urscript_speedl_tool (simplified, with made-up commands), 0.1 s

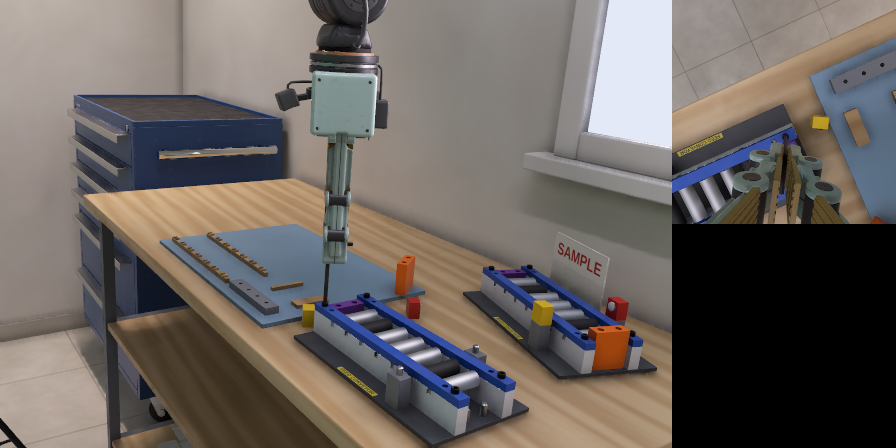R 15 286 888, 1 100 0, -2 0 100, 4. Base. Camera 429, 2 27 96, 100 -6 0

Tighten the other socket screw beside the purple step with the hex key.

speedl(in_tool([0.000, 0.000, 0.000, 0.00, 0.00, 0.00]), a=5)
rq_move(255)
set_base([0.000, 0.000, 0.00])
